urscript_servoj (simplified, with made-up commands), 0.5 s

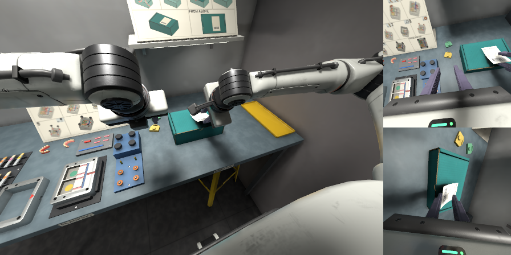R joints 106 57 -103 129 58 -80 -8, 506 -238 924, 61 -10 -79, 78 -6 62, 32. L joints 109 14 -93 111 70 -86 94, 488 -14 984, 61 -5 -79, -8 -100 0, 44. Torso joints 283. Base. Head -22 44. Camera 146 -31 1256, 67 -27 -69, -38 -93 0
right: servoj([1.8424, 0.9862, -1.7996, 2.2476, 1.0179, -1.3924, -0.1424])
right: rq_move(192)
left: servoj([1.9111, 0.2491, -1.6282, 1.9341, 1.2271, -1.5095, 1.6335])
left: rq_move(167)
set_torso([0.283])
set_base([0.000, 0.000, 0.0000])
set_head([-0.3892, 0.7665])

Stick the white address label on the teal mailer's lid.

right: servoj([1.8775, 0.8538, -1.7621, 1.8357, 1.4808, -1.4201, -0.5033])
right: rq_move(176)
left: servoj([1.9137, 0.2497, -1.6253, 1.9324, 1.2311, -1.5106, 1.6303])
set_torso([0.281])
